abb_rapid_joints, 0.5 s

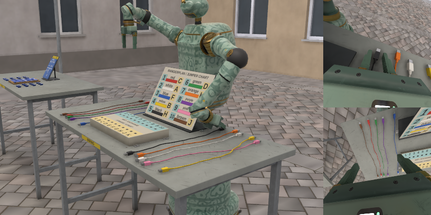R joints 132 42 -104 106 157 -115 80, 418 -187 1233, 1 0 -100, -34 94 0, 110. L joints 62 85 -113 103 144 -98 61, 92 411 876, -75 -39 -53, -47 88 1, 30. Torso joints 382. Base. Camera 850 1951 1395, -28 -93 -24, -96 29 -1
T_ROB_R: MoveAbsJ [131.7,41.6,-103.6,105.6,156.8,-114.9,80.0], vmax, fine, tool0;
T_ROB_R: g_MoveTo 110.0;
T_ROB_L: MoveAbsJ [62.5,85.2,-113.5,102.8,143.6,-97.7,61.3], vmax, fine, tool0;
T_ROB_L: g_MoveTo 30.1;
Set_torso [382.1];
Set_base [0.0,0.0,0.0];

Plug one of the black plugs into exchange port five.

T_ROB_L: MoveAbsJ [61.2,83.3,-113.9,100.8,143.2,-95.7,59.5], vmax, fine, tool0;
T_ROB_L: g_MoveTo 0.2;
Set_base [0.1,0.1,0.0];
